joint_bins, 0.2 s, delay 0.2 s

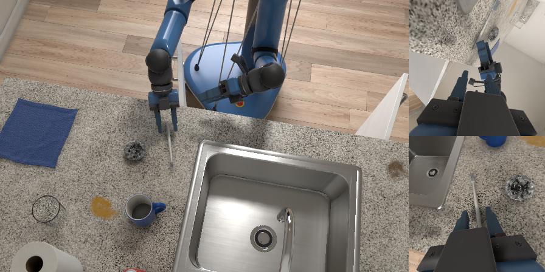R joints -44 53 50 14 -64 -21, 600 356 841, 30 60 -74, 89 -45 0, 40. L joints 51 7 132 65 -103 66, 456 368 913, 79 -43 -44, 52 8 85, 40. Torso joints 597. Camera 829 906 2058, -23 -34 -91, -83 56 0

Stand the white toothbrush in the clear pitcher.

128 129 124 128 131 127 108 128 128 128 128 128 128 109 128
